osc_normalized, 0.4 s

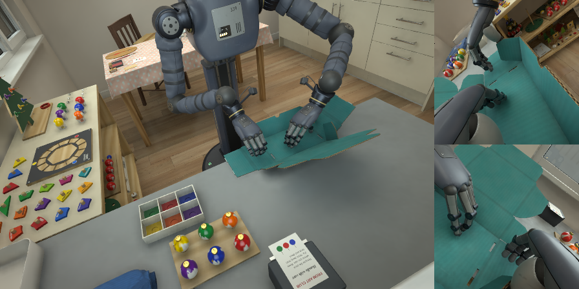R 467 -88 791, 13 12 -98, 98 11 14, 39, tips 15 19 125, 21 73 125, 4 73 125, -12 74 122, -28 76 109. L 480 81 775, 2 -3 -100, -11 99 -3, 96, tips 15 10 123, 22 -104 125, 4 -105 126, -13 -105 121, -28 -103 103. Base. Camera 1078 -373 1410, -74 17 -65, 36 92 -17

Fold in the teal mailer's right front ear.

[-0.008, 0.346, 0.011, -0.122, 0.255, 0.002, 0.22, -0.004, 0.006, -0.006, 0.000, 0.000, 0.000, 0.000, 0.000, 0.000, 0.000, 0.000, 0.000, 0.000, 0.000, 0.000, 0.000, 0.000, 0.000, 0.000, 0.000, 0.000, -0.77, 0.000, 0.000, 0.000, 0.000, 0.000, 0.000, 0.000, 0.000, 0.000, 0.000, 0.000, 0.000, 0.000, 0.000, 0.000, 0.000, 0.000, 0.000]
